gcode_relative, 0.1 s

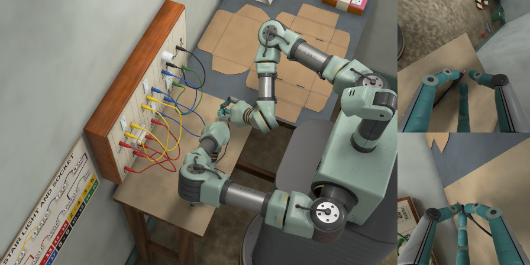R 484 -180 63, 72 -29 -63, -29 70 -65, 7, tips 0 -13 147, 11 4 144, -10 3 144. L 441 168 34, -2 72 -70, -2 70 72, 22, tips 0 19 146, 16 -9 146, -17 -10 146. Base. Camera 155 766 1660, 20 -45 -87, -91 -41 0

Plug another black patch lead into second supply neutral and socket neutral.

T1 G91 G1 X0.0 Y0.0 Z0.0 A0.0 B0.0 C0.0 S0.0
T2 G91 G1 X0.9 Y0.3 Z-3.8 A0.0 B0.1 C0.3 S19.8
T2 M100 (thumb) 0.0 3.2 2.3
T2 M100 (index) 5.3 -3.5 3.6
T2 M100 (middle) -4.7 -2.0 2.8
